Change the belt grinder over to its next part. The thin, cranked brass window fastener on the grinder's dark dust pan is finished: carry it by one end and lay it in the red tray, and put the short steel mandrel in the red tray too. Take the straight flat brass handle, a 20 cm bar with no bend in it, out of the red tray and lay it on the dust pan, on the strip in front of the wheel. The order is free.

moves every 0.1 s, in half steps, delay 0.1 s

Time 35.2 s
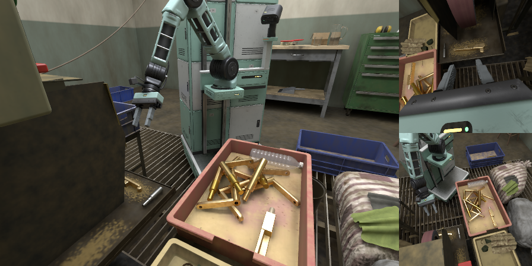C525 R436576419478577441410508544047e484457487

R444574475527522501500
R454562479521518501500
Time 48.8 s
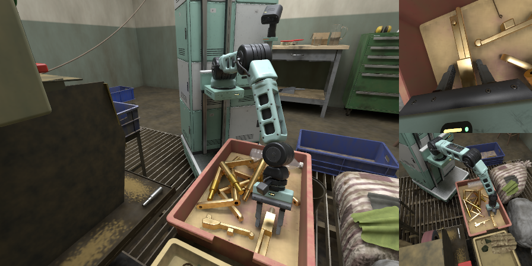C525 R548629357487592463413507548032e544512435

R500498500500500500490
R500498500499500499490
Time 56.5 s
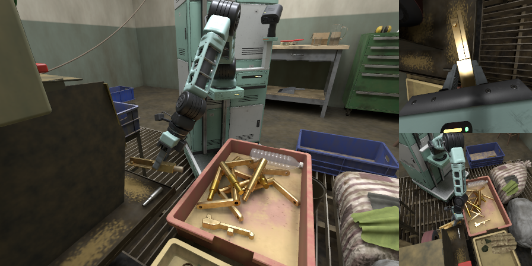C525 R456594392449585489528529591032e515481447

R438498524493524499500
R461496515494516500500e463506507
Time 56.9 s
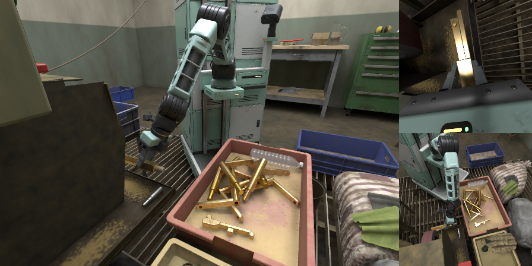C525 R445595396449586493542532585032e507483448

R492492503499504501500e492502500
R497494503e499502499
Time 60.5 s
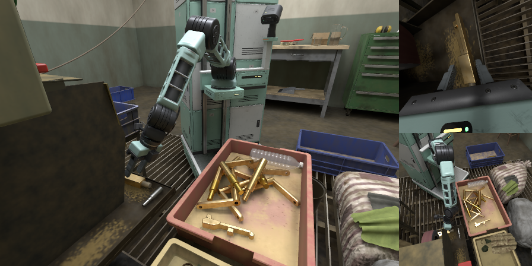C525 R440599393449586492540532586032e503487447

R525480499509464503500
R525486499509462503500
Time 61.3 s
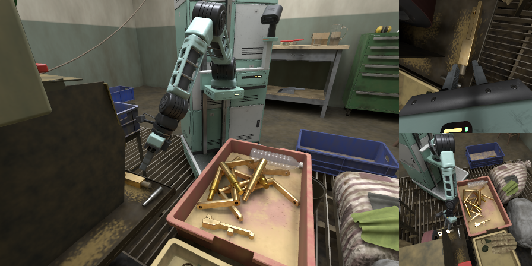C525 R450595392454586477489521597032e506479451

R521494492509460503500
R522494491509460503500
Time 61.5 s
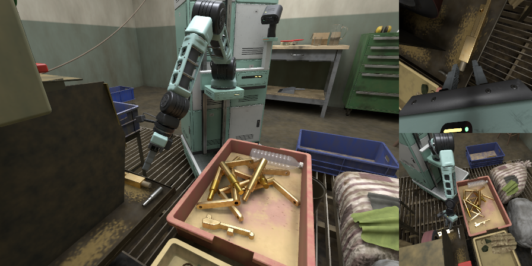C525 R452595391457586473476518595032e505478452

R521494489509462503500
R519492488509462503500
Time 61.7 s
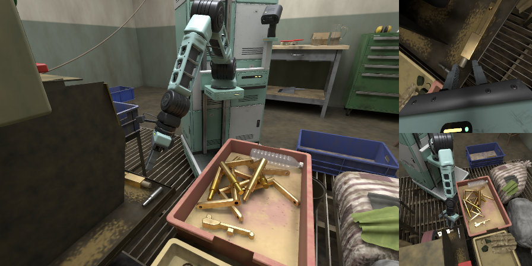C525 R454594390460587470463514592032e504477453

R521494487509460503500
R522496485509460503500
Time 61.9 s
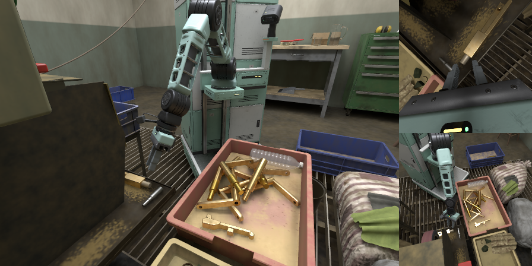C525 R456594388463587468451511586032e501476455

R524496484509462503500
R523496481509462503500
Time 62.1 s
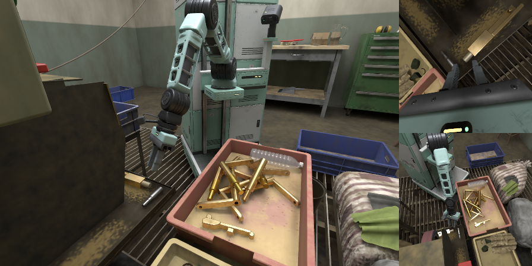C525 R457594387466588466442509581032e497476457

R523496481510460501500
R522498480510462501500
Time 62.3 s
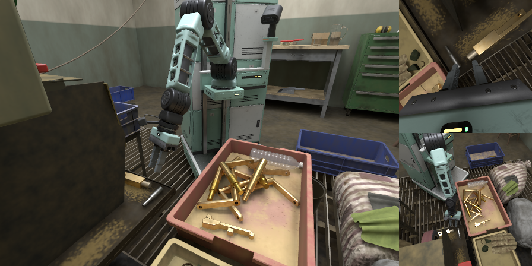C525 R460594385470589465432506573032e492476459

R519498480509466503500
R518498481506470503500
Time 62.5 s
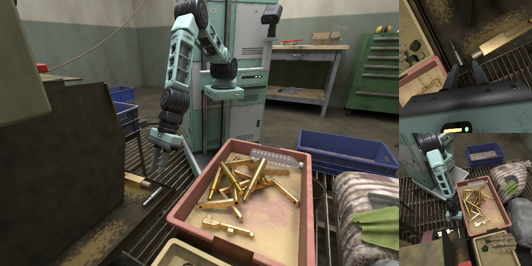C525 R462594382475590464421502561032e488478460

R514498488504478501500
R510496493503484500500
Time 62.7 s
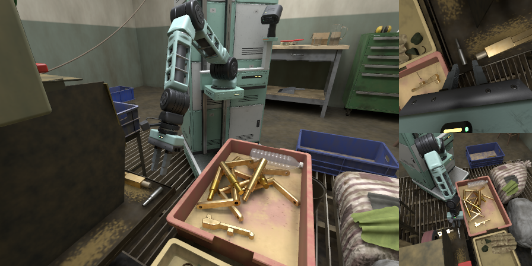C525 R463594381477590464417501556032e485479461

R507496496501490501500
R504498498500494500500
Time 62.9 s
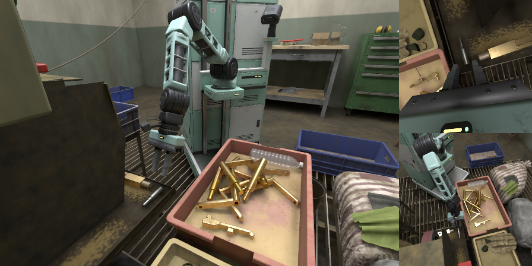C525 R464594380478591464414500551032e484480461

R504498498
hold
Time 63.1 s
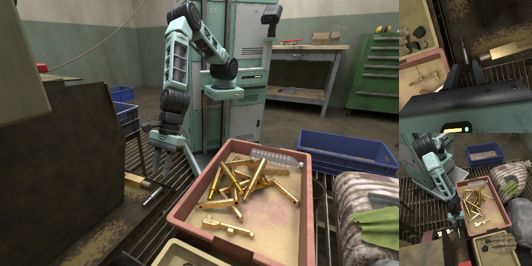C525 R464594380479591463414500550032e483480461

hold
hold
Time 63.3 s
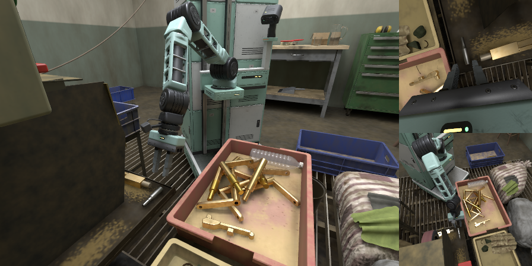C525 R464594380479591463414500550032e483480461

R497512494
R494530489
R490546485
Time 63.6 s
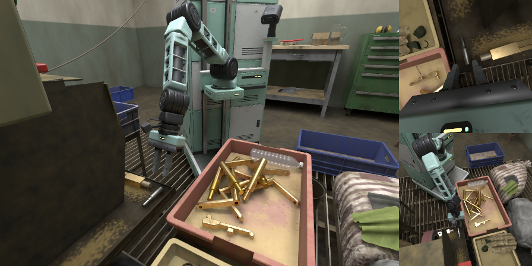C525 R464597379479591463414500550032e483483460

R488548483
R488546481
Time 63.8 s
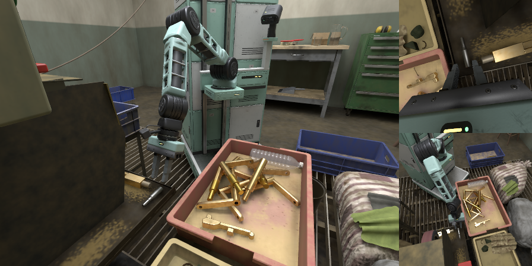C525 R463602377479591464414500550032e482487457

R491542483
R493532487
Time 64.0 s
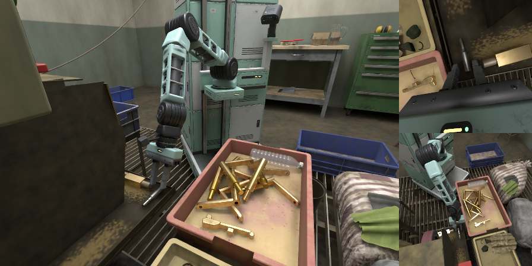C525 R462605375479591464414500550032e481492455

R496522493
R497510494
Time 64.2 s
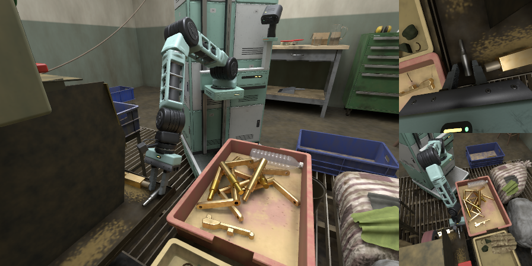C525 R461609374479591463414500550032e481494454

R500506497
R499500499
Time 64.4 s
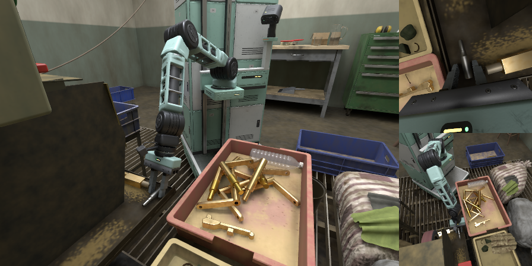C525 R461610374479591463414500550032e481495454

hold
R500498500500498500468
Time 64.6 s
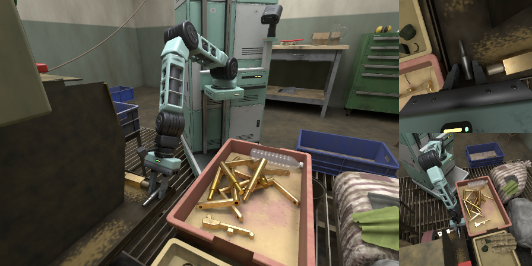C525 R461610374479591463414500550032e481495454

hold
R500498500500500500500
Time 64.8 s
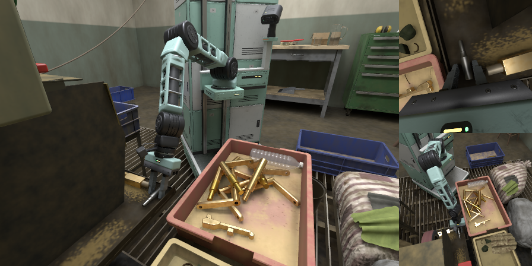C525 R461610374479591464413500550032e480496454

hold
hold
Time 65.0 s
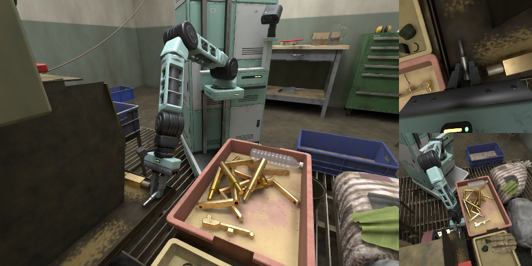C525 R461610373479591464413500550018e480496454

hold
R504480507
R510460515
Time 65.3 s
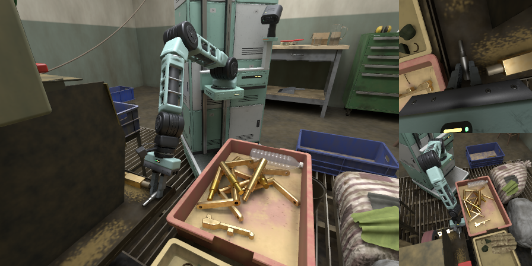C525 R461610374479591464413500550018e480495454

R519434523
R532426527
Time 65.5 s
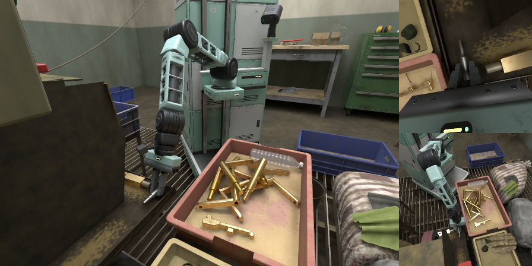C525 R462604376479591464413500550018e482489456

R563442512
R593468494500498500500
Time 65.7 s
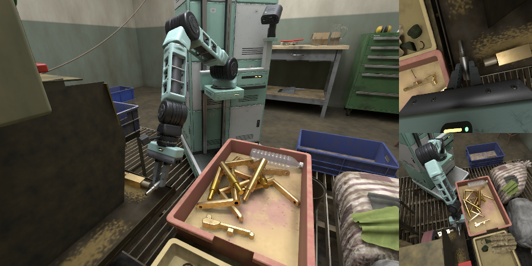C525 R465599378479591463413500550018e485483458

R614490481
R613494477500498500500
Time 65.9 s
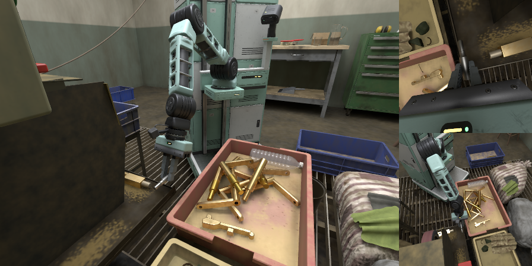C525 R476597376479591463413500549018e492481456

R617500475500498500500
R617500475500496500500e580500468
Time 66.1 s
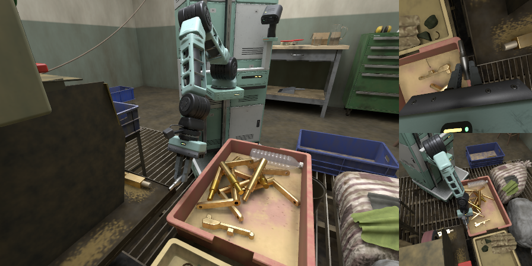C525 R490597373480591463413500549018e499480453

R620502475e581504469
R617502475499498501500e573510472
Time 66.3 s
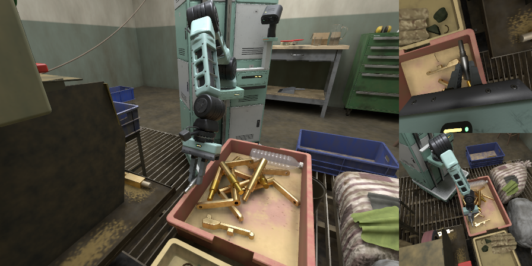C525 R498597372480591463412500548018e507480450

R615510477499498501500e569518474
R617516475e567524473
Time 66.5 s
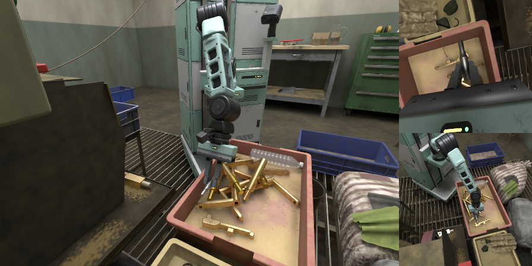C525 R513598368480591463412500547018e514482447

R614522475500498500500e567532473
R610528477500496500500e564538473
